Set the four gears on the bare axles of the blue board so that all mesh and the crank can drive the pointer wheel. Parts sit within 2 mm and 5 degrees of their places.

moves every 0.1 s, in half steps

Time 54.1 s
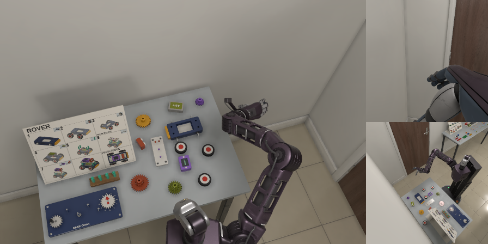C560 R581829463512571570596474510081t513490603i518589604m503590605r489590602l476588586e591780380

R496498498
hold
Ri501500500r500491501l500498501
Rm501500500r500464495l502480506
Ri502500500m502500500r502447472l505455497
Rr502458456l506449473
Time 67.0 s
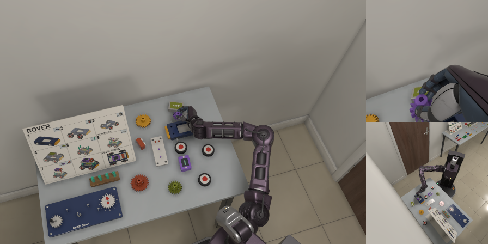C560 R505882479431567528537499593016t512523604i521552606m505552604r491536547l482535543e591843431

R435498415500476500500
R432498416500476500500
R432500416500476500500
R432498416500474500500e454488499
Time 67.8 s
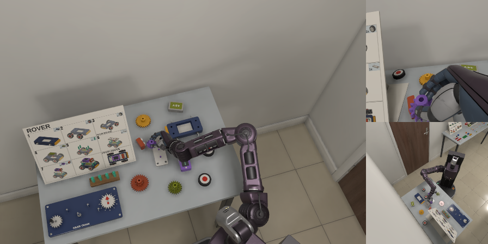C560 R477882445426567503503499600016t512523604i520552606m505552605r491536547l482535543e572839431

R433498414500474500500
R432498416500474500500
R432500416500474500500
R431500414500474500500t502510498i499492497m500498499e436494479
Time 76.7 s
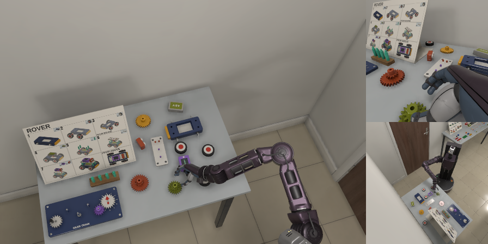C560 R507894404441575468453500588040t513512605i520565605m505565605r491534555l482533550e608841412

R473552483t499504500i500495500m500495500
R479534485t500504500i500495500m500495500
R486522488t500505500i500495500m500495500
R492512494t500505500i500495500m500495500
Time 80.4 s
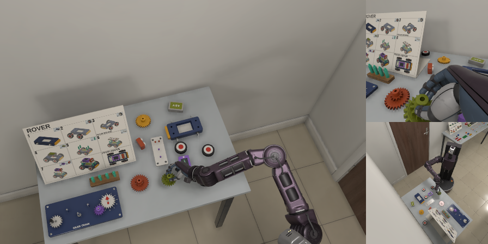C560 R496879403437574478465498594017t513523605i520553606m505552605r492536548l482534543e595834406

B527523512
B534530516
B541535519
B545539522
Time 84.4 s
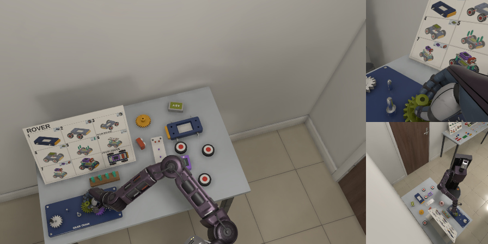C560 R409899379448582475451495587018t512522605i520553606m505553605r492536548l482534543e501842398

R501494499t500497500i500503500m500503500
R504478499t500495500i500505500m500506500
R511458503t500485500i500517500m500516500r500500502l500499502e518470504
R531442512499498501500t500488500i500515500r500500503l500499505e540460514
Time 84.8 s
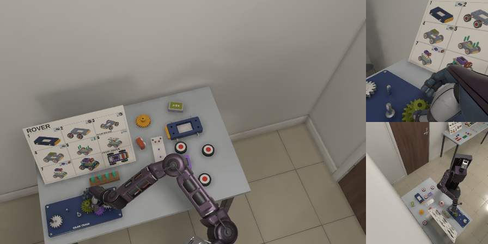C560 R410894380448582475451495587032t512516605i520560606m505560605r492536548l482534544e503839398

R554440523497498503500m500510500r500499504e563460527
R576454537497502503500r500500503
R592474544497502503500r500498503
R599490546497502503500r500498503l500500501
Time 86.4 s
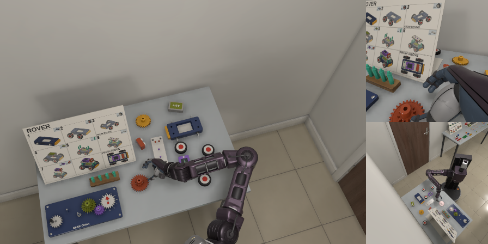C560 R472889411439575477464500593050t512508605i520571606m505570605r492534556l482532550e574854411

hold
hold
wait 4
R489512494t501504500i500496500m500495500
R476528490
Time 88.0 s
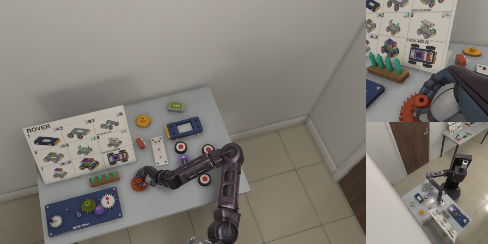C560 R463902407439575477464500593024t513519605i520556606m505556605r492534556l482532550e561853415

Rt500505500i500493500m500495500
R499500499t500500499i500493500m500494500
Ri500496499m500494499
Ri500499499m500494499
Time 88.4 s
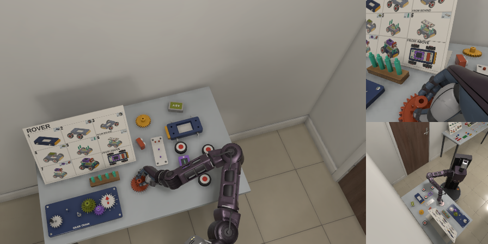C560 R463902407439575477464500593019t512518604i520549606m505550606r492534556l482532550e561853415

Rt500502500m500494499
Ri500499500m500499500
Rt501508499i499496499m500498499r500500499
Rt501513497i499494498m500496497r500500497l500501498
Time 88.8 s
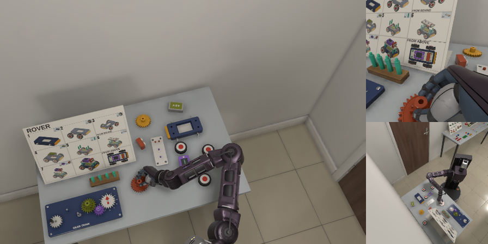C560 R463902407439575477464500593018t513518605i520548605m506549606r492534555l482532550e561853415

R499498499t501515497i499494498m499494497l501500498
R497480497t501510498i499496499m499496498l501501498
R493456496m499495498r500500498l501500498
R486434491r500500498
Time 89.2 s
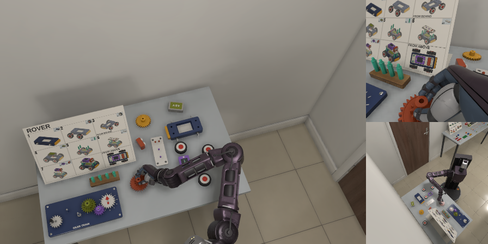C560 R462896407439575477464500593017t513519604i520549606m505549605r492534552l483533547e561852414

R476420487r500500498l500500498
R453424479500498500500t500510498i499494498r500500498l500500498
R431436470500496500500t500511498m500494498r500500498
R415458463500496500500t501512497i499493497m500494497r500500498l500501498e411454492
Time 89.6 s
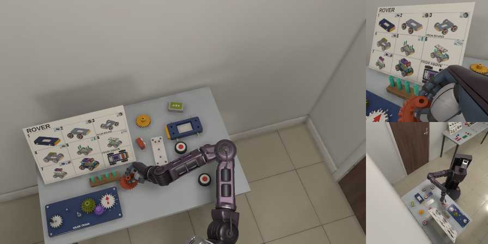C560 R450881402439576475462500593017t512519604i520548606m505549606r492534550l482533545e552843414

R407478457500496500500r500501498e401462488
R404492457500496500500i499494498e398476482
R404498457l500501499e398484477
R404500457501498501500e400490470
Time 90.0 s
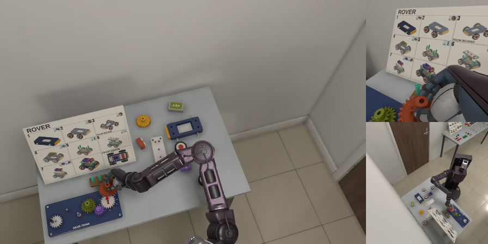C560 R429879393440576474460500592017t512519604i520548605m505549605r492534548l482535543e529836410

R406498456r499501499e403496464
R406500456e405500458
R404500457e407502451
R403502456501504501500
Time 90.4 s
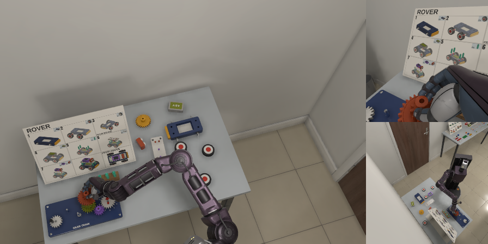C560 R408880384440576474460500592017t512519604i520548605m505549605r491535547l482535543e508836401

R407504457
R415512463500504503500
R428522467
R448526476501502501500
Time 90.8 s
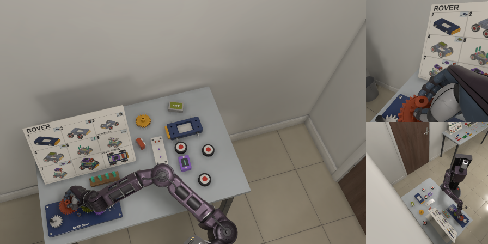C560 R392883376439575475462500593017t512519604i520548605m505549605r491535547l482535543e491840388

R468524487
R486514494501502501500t500510498r500501499
Rt500508499i499495498m500495498
Rr500501500
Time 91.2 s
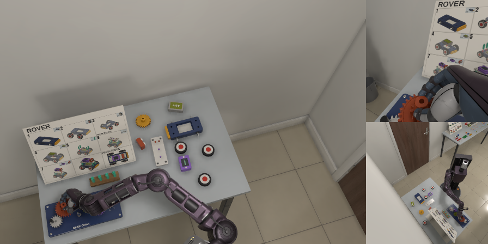C560 R388886375439575476463499593017t512519604i520548605m505549605r491536547l482535543e487843384

hold
Ri499497499
hold
hold
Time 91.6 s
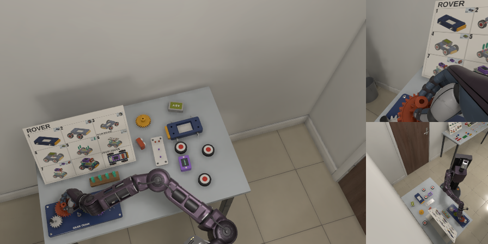C560 R388886375439575476463499593017t512519605i520548605m506549605r491536547l482535543e487843384

hold
hold
R501508496504504496500
R500516494507506493500
R500518494507504493500
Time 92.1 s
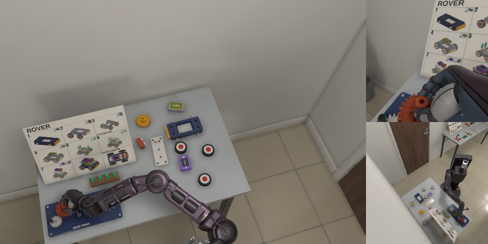C560 R388888374440577480465498594017t512519605i519548605m506549605r491536547l482535543e486844383

R501518496506502494500
R500518497
R501520499
R501520499
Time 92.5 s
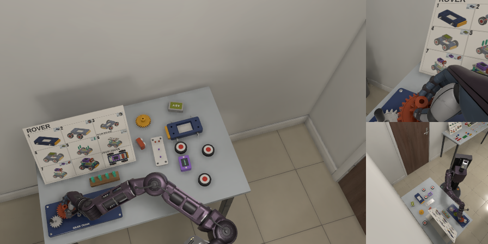C560 R388892374442579482466496594017t512519605i519548605m506549605r491536547l482535543e484846381

R501522499
R500520497
R500518497
R501514499
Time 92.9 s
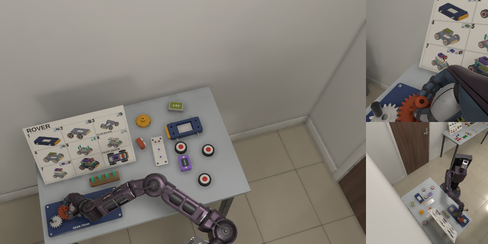C560 R388897374442579482466496594017t512519605i519549605m506549605r491536547l482535543e484848381

R501512499
hold
hold
Rt502509498m499496498
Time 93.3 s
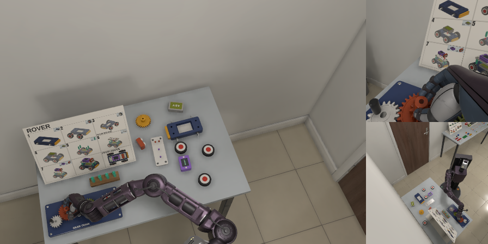C560 R388899374442579482466496594017t512519605i519549605m506549605r491536547l482535543e484849381

hold
Rt501507499i500497499m500497499
Rt500502500i500499500m500499500
Rt499499500i500501500m500501500
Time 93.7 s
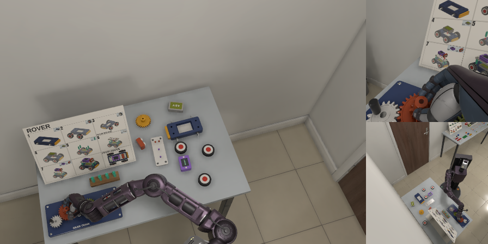C560 R388899374442579482466496594018t513518605i520549605m505549605r491536547l482535543e484849381

Rt499497500i500503500m500504500
R501494499t500495500i500505500m500506500
R501476499t500486499i500519500m500520500r500498502l500499503
R501454499t500490500i500519500r500499503
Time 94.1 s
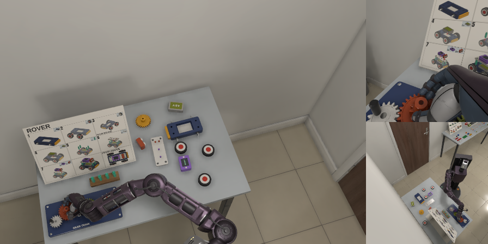C560 R388898374442579482466496594027t512514605i520553606m505554605r491536547l482535543e484848382

R503430500t500496500r500498506l500498505
R504410501l500500503
R506392503r500500503l500500502
R507380507500502503500r500500502l501500501
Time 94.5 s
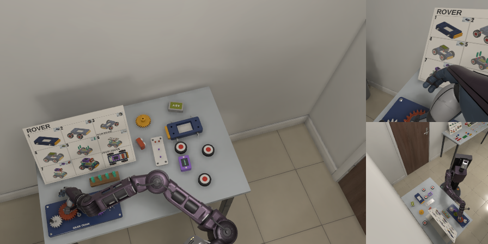C560 R388878375442579482466496594050t512507605i520571606m505570605r491534553l481534548e487839382

R508380509r500500502
R508380509l500500501
R511382511500502500500t501501500l500500501
R515380516499502501500
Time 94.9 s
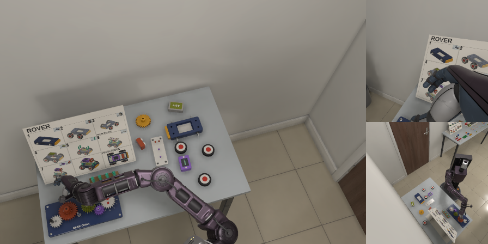C560 R390852378441579483467496594050t512508605i520571606m505570605r491534555l482533549e490827380

R521386521500504503500
R528390531500506503500
R541406547499508501500
R552430564499512501500
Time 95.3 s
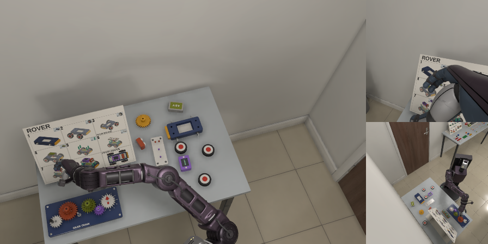C560 R396829385439578484471497596049t513508605i520571606m505570605r491534555l482533549e494819378

R563462581499516504500
R572486590499518504500e568488557
R576498591499518504500e573484551
R574500590500518503500e572488544
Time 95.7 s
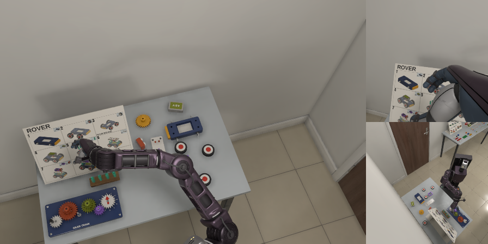C560 R411824405435576491484498599049t513508605i520571606m505570605r491534555l482533549e508815388

R574500590500518503500
R573498588499520504500
R572500590499520504500
R573500591500520503500
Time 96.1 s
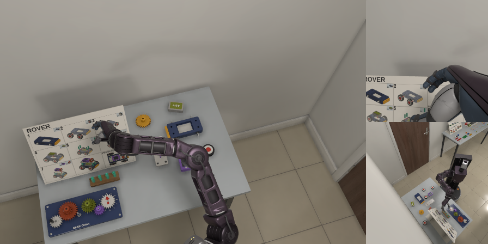C560 R427824425432573500498498600049t513508605i520571606m505570605r491534555l482533549e521816397

R574498592500520503500
R574498590500518503500
R573498588500518503500
R573498591501520504500
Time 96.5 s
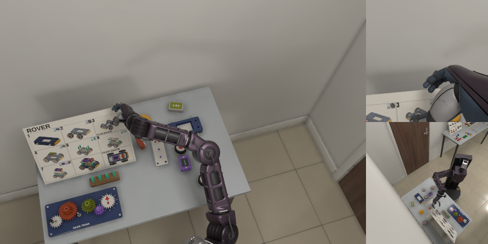C560 R441824444431572508510499599049t513508605i520571606m505570605r491534555l482533549e532820403

R572500590501520504500e535510513
R573502591501518504500
R572508587501518504500
R567524582500516503500
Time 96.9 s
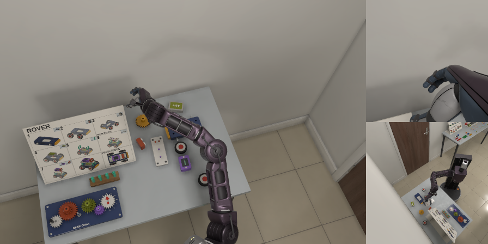C560 R459825467431570519526499597049t513508605i520571606m505570605r491534555l482533549e539823406

R555556570500512503500
R542588551500510503500
R528606534500508503500
R521614524
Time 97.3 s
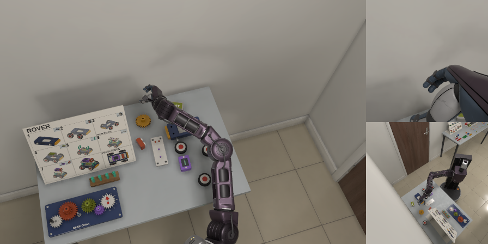C560 R469843480431568524533500594049t513508605i520571606m505570605r491534555l482533549e546833411

R514614514501502501500
R511616511501502501500
R508616509
R507614504
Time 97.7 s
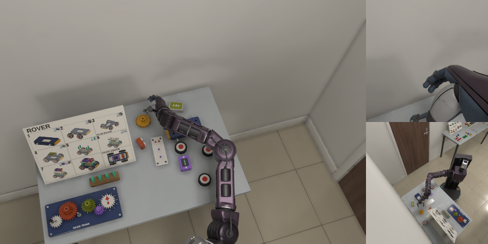C560 R471865483431567526534500594049t513508605i520571606m505570605r491534555l482533549e552844414

R507608504
R507592504500502500500
R506570503
R503548500
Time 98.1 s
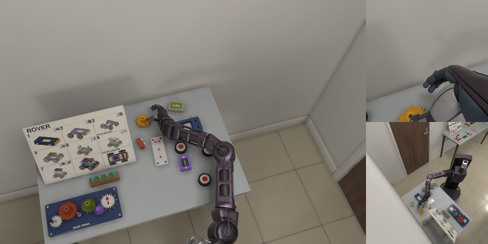C560 R473889485431567526535500594049t513508605i520571606m505570605r491534555l482533549e552851415

R501524499
hold
hold
hold
hold
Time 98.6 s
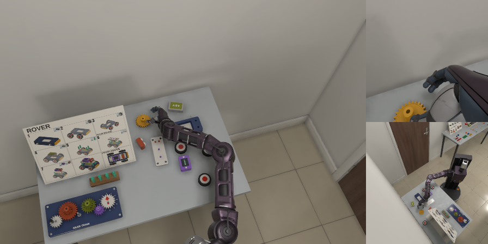C560 R473892485431567526535500594049t513508605i520571606m505570605r491534555l482533549e552853416

R499498499501500501500
R499496499
hold
hold
hold
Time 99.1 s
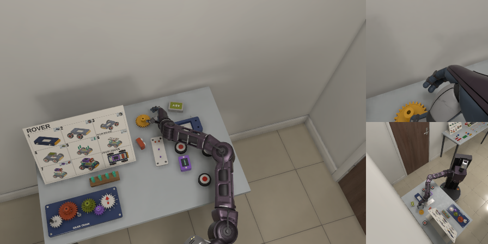C560 R472892485430567526535500594049t513508605i520571606m505570605r491534555l482533549e552853416

R492512500t500504500i500495500m500495500
R480526503
R473538504t500504500m500495500e462508501
R472540505t500504500i500495500m500495500
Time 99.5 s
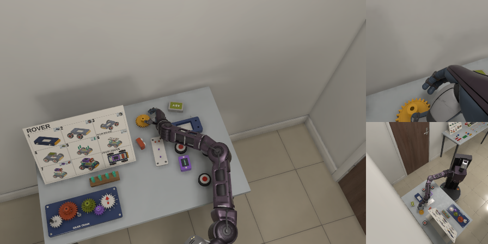C560 R469897486430567526535500594041t513512605i520566606m505565605r491534555l482533549e547854416

R475534506500500500500t500504500i500495500m500495500
R477528506t500504500i500494500m500495500
R484520504t500505500i500494500m500495500
R493512501t499505500i500494500m500495500
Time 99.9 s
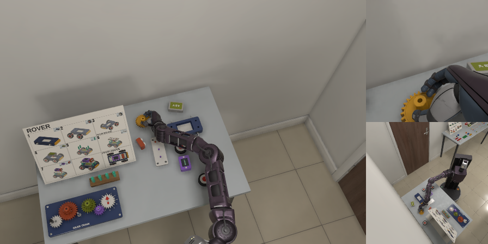C560 R464904487430567526535500594030t513517605i520559606m505559605r491534555l482533549e539857416

R499504499t499505500i500494500m500495500
R500500497t500505500i500494500m500495500
Rt500506500i500494500m500495500
Rt500503500i500494500m500495500
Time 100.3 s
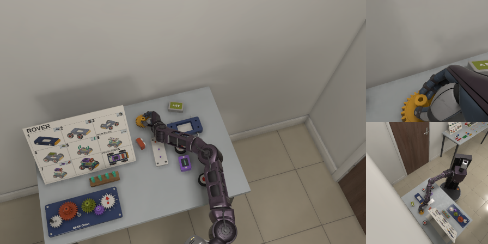C560 R464904488430567526535500594020t512521605i520553606m506554605r491534555l482533549e539858416

Rt500500499i500499499m500495500
Rm500495500
Rm500494500
Rt501507499i499497499m499499499
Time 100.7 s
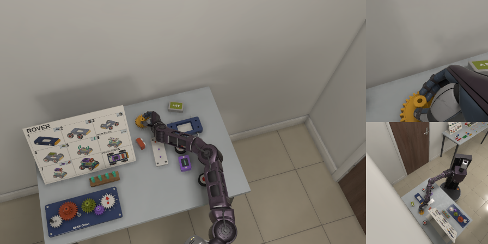C560 R464904487430567526535500594019t512519605i520552605m506549606r491534555l482533549e539858416

Rt501512498i499494499m499498498r500500499l501500499
Rt502517496i499493498m499496497r500500497l501500498
R501496499
R500478497t501514497i499493498l500500498
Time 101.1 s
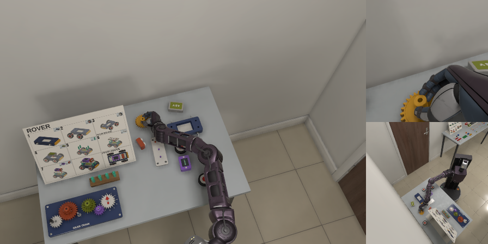C560 R464904487431567526535500594016t512522604i520551605m505550605r492534553l482533548e539857416

R499452496t501512497r500500498l500500498
R500424494t501510498i499494499m500497499r500500498
R499404493i499494498r500500498l500501498
R497394491r500500498
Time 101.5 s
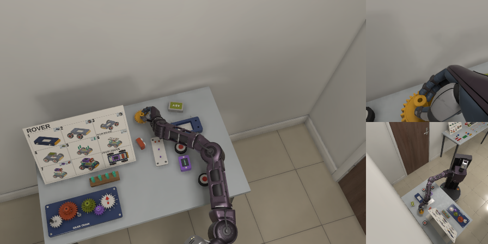C560 R464890487431567526535500594016t512522605i520551606m505550605r492534551l482534545e541851415

R496388490500502500500i499493498r500500498l500501498
R496388490t502512497i499493498m500496498r500501498e497452491
R493386487t502513497i499492498m500495498r500501498e492450489
R493386484t502514497l500501499
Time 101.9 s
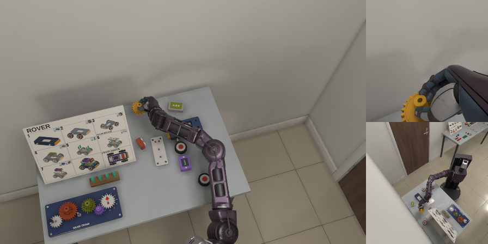C560 R462866485431567527536500593016t512522605i520551606m506550605r492534548l482535544e541841414

R494386483i498492497r500501499
R490390479
R486390474r500501499
R483394466500498500500
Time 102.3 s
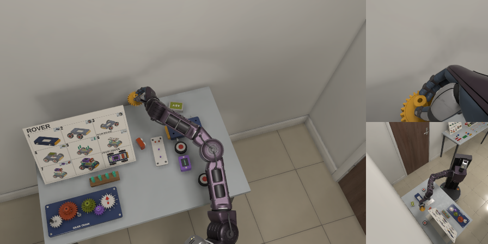C560 R461845482431567527536500593016t512522605i520551606m506550605r492535548l482536543e536832410

R479400456500496500500
R469424438500494500500
R461448421501494501500
R454472408501492501500
